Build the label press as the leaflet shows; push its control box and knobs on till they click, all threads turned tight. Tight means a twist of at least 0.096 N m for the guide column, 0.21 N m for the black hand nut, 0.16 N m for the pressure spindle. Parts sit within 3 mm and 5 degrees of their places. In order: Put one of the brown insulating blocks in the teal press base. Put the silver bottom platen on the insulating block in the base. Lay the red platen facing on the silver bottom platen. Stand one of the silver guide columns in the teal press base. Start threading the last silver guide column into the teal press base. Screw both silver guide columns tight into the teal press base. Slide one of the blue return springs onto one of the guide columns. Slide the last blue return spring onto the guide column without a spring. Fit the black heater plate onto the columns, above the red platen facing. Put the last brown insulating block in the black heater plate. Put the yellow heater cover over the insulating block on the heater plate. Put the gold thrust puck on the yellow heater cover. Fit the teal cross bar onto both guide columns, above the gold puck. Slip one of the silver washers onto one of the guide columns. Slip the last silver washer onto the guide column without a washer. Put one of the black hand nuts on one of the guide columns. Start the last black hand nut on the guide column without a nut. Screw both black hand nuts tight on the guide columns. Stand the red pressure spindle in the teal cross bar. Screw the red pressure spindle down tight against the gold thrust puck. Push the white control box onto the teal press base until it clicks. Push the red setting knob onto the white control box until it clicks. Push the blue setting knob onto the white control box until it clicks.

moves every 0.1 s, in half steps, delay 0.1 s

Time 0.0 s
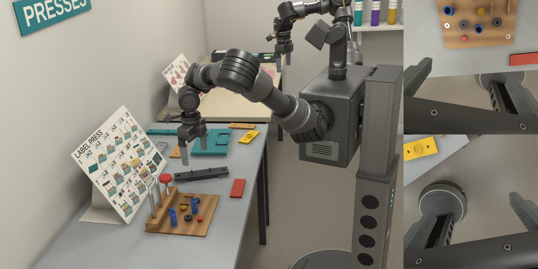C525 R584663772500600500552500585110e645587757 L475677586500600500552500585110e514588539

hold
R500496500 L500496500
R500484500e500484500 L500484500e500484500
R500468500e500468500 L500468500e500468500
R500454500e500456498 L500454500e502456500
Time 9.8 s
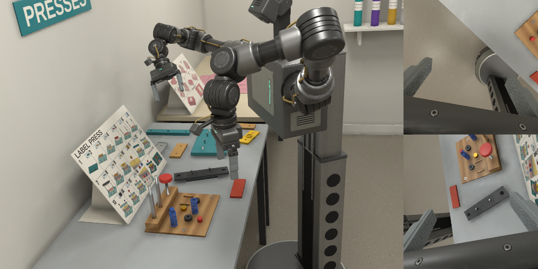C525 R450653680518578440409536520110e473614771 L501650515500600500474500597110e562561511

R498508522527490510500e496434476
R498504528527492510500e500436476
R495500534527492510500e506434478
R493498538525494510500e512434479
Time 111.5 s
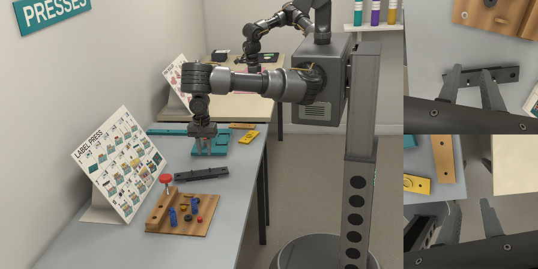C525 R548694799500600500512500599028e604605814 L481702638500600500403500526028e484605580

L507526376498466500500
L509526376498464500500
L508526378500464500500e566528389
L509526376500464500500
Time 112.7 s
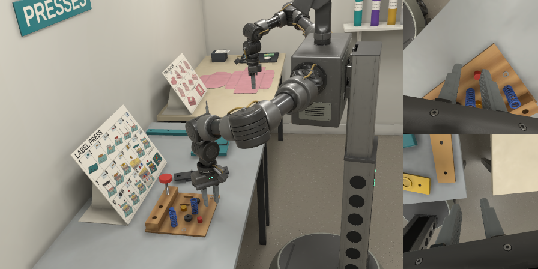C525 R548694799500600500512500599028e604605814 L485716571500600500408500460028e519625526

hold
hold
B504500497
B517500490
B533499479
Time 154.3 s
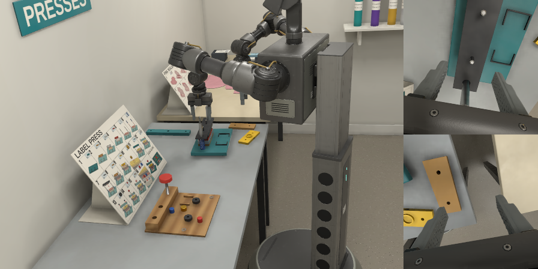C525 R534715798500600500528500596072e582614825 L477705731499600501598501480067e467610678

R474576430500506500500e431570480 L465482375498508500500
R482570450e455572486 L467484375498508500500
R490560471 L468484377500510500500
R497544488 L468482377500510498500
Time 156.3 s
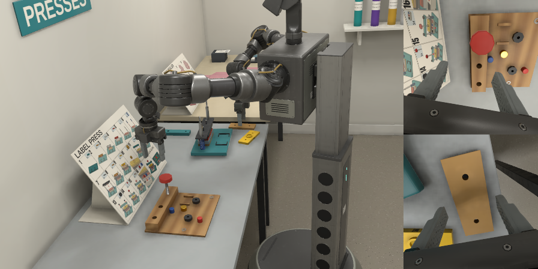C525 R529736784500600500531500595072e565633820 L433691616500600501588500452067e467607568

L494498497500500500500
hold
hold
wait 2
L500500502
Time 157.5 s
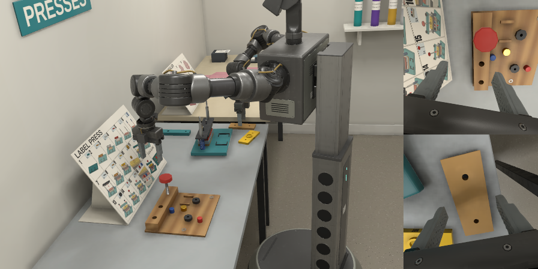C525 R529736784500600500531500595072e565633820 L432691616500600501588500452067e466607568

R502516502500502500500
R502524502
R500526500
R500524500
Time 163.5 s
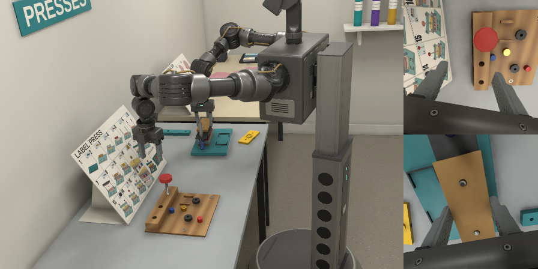C525 R481718744500600500402500518054e522617777 L432691616500600501588500452067e466607568

R500508500
hold
hold
R500498500
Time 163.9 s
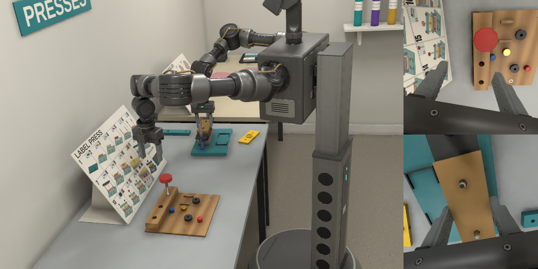C525 R481720744500600500402500518054e522618777 L432691616500600501588500452067e466607568

hold
hold
hold
R500500500500500500519
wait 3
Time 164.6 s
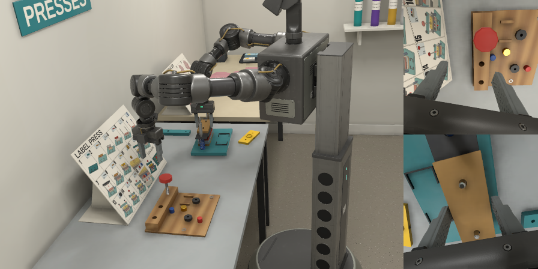C525 R480720744500600500402500518067e522618777 L432691616500600501588500452067e466607568

R502496500
R502486500
R508470501
R522448502500504500500
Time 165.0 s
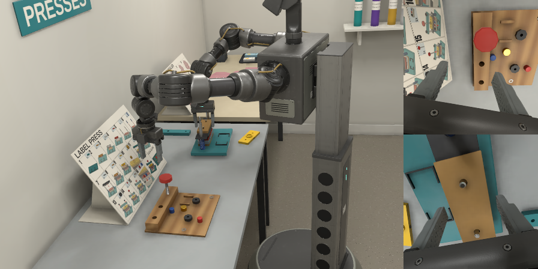C525 R481719744500600500402500518073e522617777 L432691616500600501588500452067e466607568

R546440506500510500500
R582454509500516500500
R607486511500522500500e543482562
R615522514500522500500e537510557
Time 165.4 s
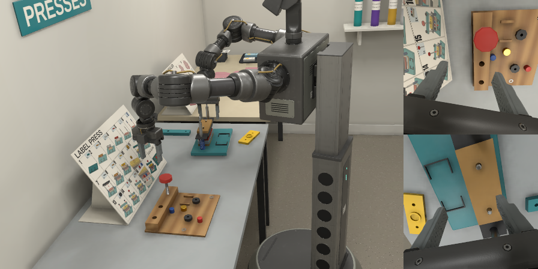C525 R487709744500600500402500522073e527610784 L431691616500600501588500452067e466607568

R613550514498522498500e532534553
R609564511498522498500
R607564511500522500500
R609564511500522500500
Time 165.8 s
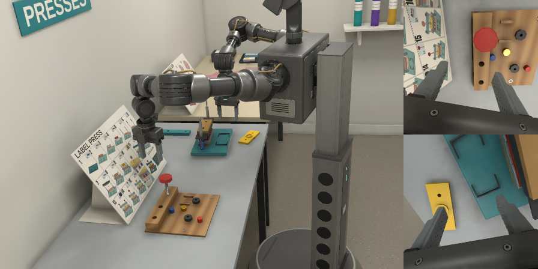C525 R513716747500600500408500539073e534615795 L432691616500600501588500452067e466607568

R597560510500518498500
R572560506500514498500
R544556504500508500500
R520544502500504500500e504536504
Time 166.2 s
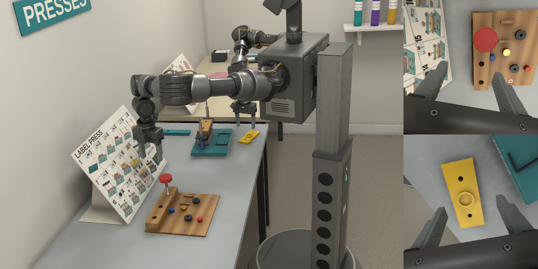C525 R533729749500600500414500551073e539629801 L432691616500600501588500452067e466607568

R506530501
R500514500
hold
hold
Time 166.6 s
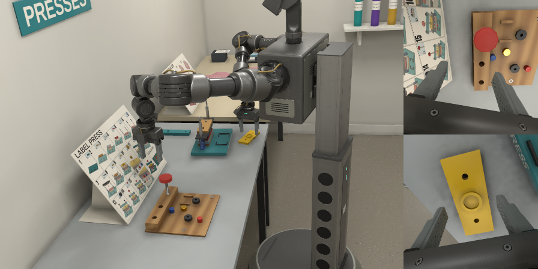C525 R536736750500600500415500553073e539634801 L432691616500600501588500452067e466607568

R498506500
R498516500500498500500
R500524500
R500528502
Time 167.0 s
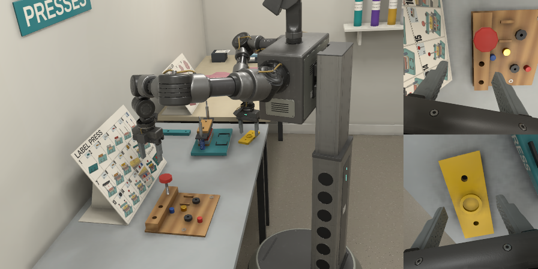C525 R535738750500600500415500552073e539636801 L432691616500600501588500452067e466607568

R500524502
R502518500
R500510500
hold
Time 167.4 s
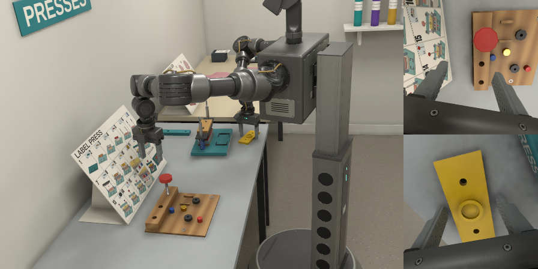C525 R535743750500600500415500552073e540640801 L432691616500600501588500452067e466607568

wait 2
R500500500500500500460
R500500500500500500460
R500500500500500500460
R502498500500500500460
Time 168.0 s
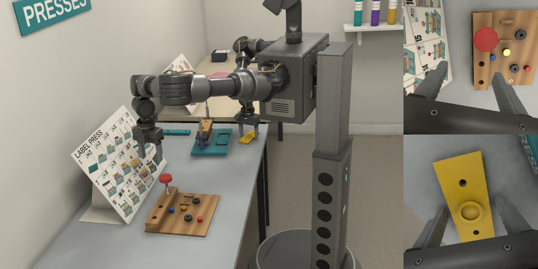C525 R535743750500600500415500552070e540641801 L432691616500600501588500452067e466607568

R502498500500500500490
R500498500500500500490
R500498500500500500490
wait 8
R500486500
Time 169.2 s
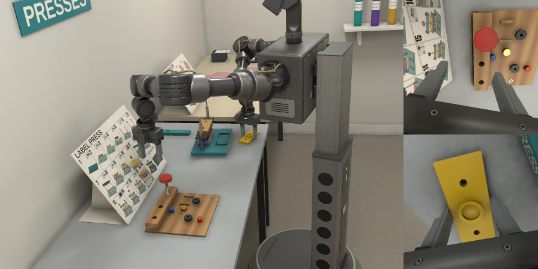C525 R535743750500600500415500552054e540641801 L432691616500600501588500452067e466607568

R498472500
R488450495500498500500
R475432486500494500500
R446424473500488500500
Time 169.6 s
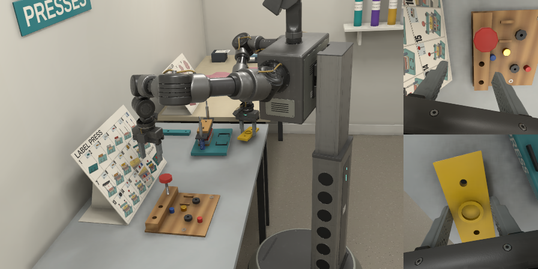C525 R534736749500600500414500551054e539636801 L432691616500600501588500452067e466607568

R423430463500484500500e460428454
R405434466500480500500
R396438475500478500500
R391444489500478500500
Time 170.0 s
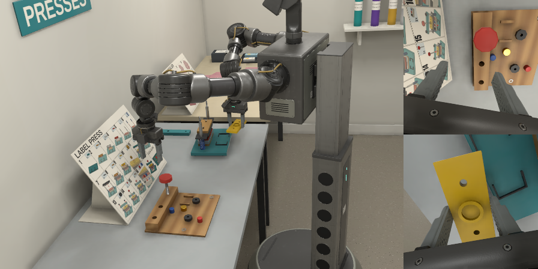C525 R517722742500600500408500540054e532622793 L431691616500600501588500452067e466607568

R390448501500480502500
R389454509500480502500e481464462
R389458511500478502500e478466454
R405472508500482500500
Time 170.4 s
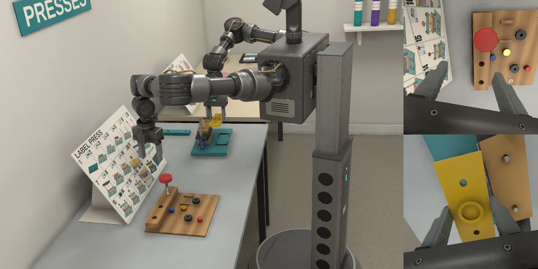C525 R494711743501600500403501526054e528613786 L432691616500600501588500452067e466607568

R423488505500486502500
R457508504500492502500
R486520503
R500516502
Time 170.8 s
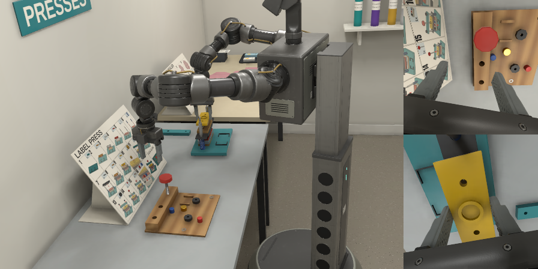C525 R481710743500600500401501517054e523612778 L431691616500600501588500452067e466607568

hold
hold
hold
hold
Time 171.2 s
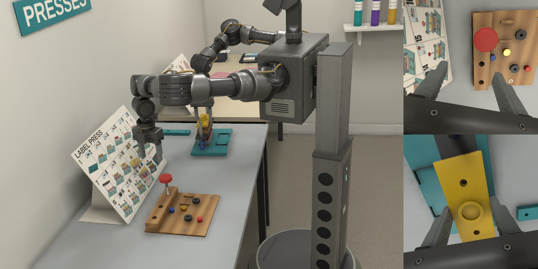C525 R480712744500600500401500517054e523613778 L432691616500600501588500452067e466607568

hold
R502502500
R502506500502500500500
R500508500
R500508500
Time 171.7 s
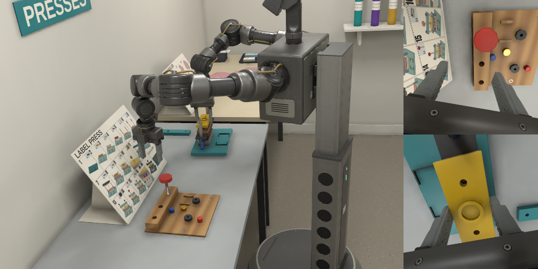C525 R481713744500600500401500517054e523614778 L432691616500600501588500452067e466607568

R500508500
R502508500
R502508500
R500510500
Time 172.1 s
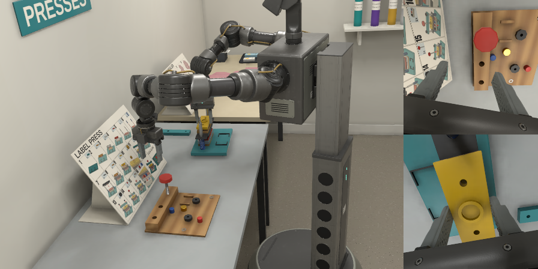C525 R481715744500600500401500517054e522615777 L432691616500600501588500452067e466607568

R500508500
R500506500
hold
hold
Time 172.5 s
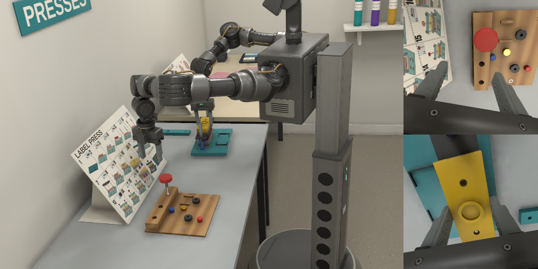C525 R481717744500600501401500517054e522617777 L431691616500600501588500452067e466607568

hold
hold
R500500500
R500502500
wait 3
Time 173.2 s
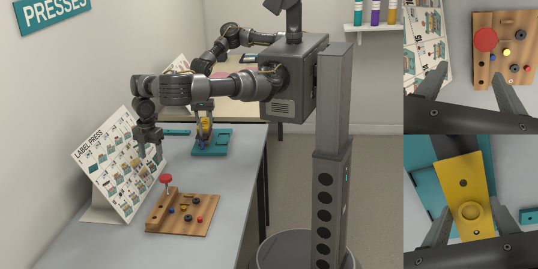C525 R481717744500600500401500517054e522617777 L432691616500600501588500452067e466607568

R500498500
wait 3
R500500500500500500513 L502500500500500500470
hold
L500500500
hold
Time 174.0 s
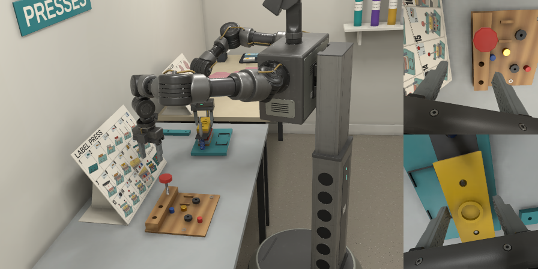C525 R480717744500600500401500517067e522617777 L432691616500600501588500452063e466607568

hold
hold
R500496500 L504500498
R502486500 L513500493
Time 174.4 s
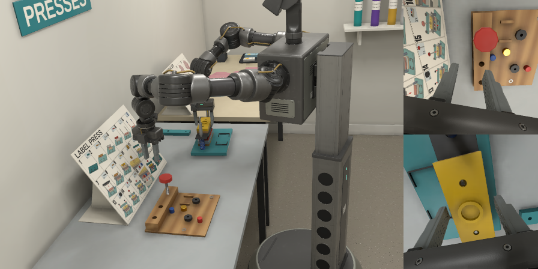C525 R480717744500600500401500517067e522617777 L432691616500600501588500452037e466607568

R508468503 L523504486
R519446510 L540516477
R540438520 L553536470
R577452539 L557564469
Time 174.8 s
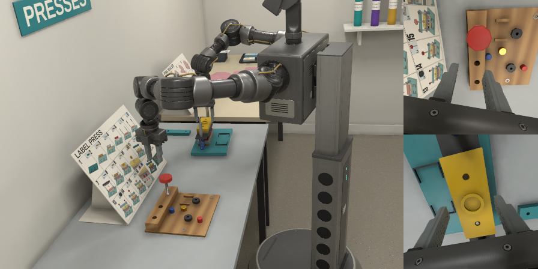C525 R482711744500600500401500517067e524612779 L436693613500600501588500452037e469609564

R602466555e567466584 L555584471
R611474568e579466587 L555594471
R608476574e585470584 L555594473e525558468
R601478581e593478582 L553592470e525560470
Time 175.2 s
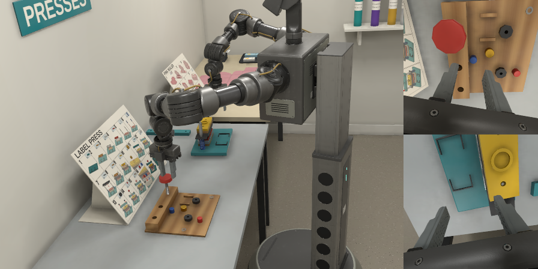C525 R500702755499600501401499517067e537604795 L448709607500600500588500452037e474619556

R589478590e602484579 L544586474e520546478
R578480601e608490574 L530576482e511534491
R569484610e613492566 L515558493
R562484618e614496556 L504540496
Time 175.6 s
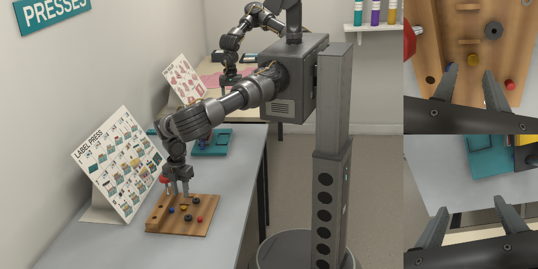C525 R519697773499600500401499517067e558601812 L457727601500600501588500452037e477629552

R558484617e612502548 L500524500
R557484613e607504537
R553484609e598504528
R548486600e583504519 L500500498
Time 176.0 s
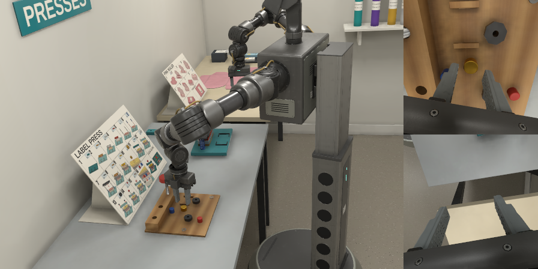C525 R532694797500600500401500517067e582601822 L457733601500600501588500452037e476631553

R537488581
R525492554
R514496529
R505498512
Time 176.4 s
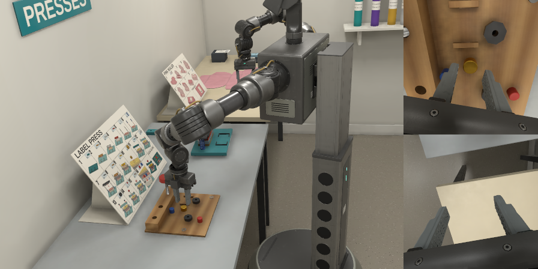C525 R540692815500600500401500517067e596602825 L457733601500600501588500452037e477631553

hold
hold
L500506500
L500514500498502502500
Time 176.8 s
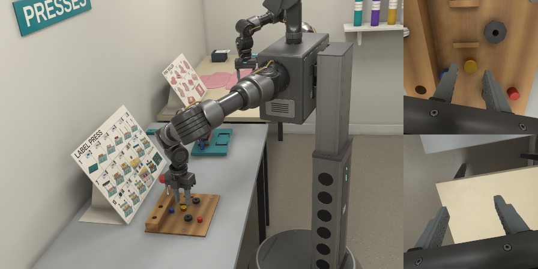C525 R541691816500600500401500517067e597602826 L457733601500600501588500452037e477631553

L500524500
L500528500
L500526500
L500518500
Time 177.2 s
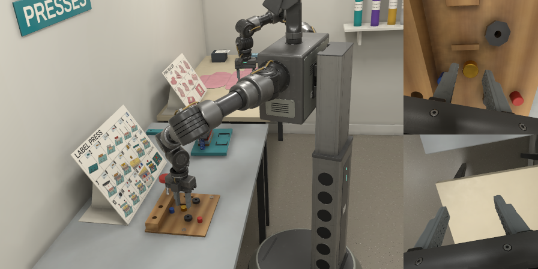C525 R541691816500600500401500517067e597602826 L457737601499600499587500451037e475632555

hold
L500502500
hold
hold
L500500500500500500463
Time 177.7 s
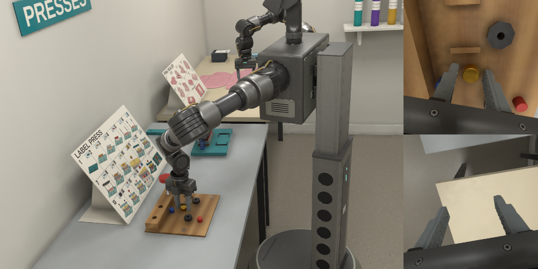C525 R541691816500600500401500517067e597602826 L457740601499600500587500451037e474633555

hold
hold
hold
hold
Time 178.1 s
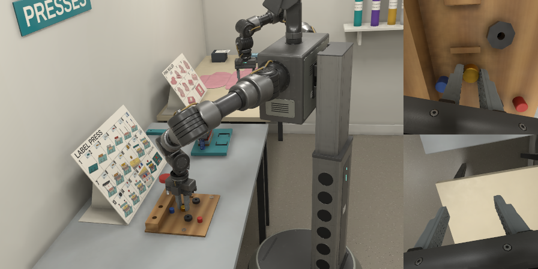C525 R541691816500600500401500517067e597602826 L457740601499600500587500451022e474633556

hold
L500486500
L502470502
L504452518
L511438541
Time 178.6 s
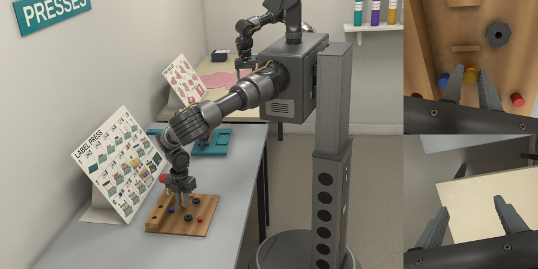C525 R541691816500600500401500517067e597602826 L457736601499600500587501451022e475632554

L518438576
L523446602500498498500
L526452617
L526450619
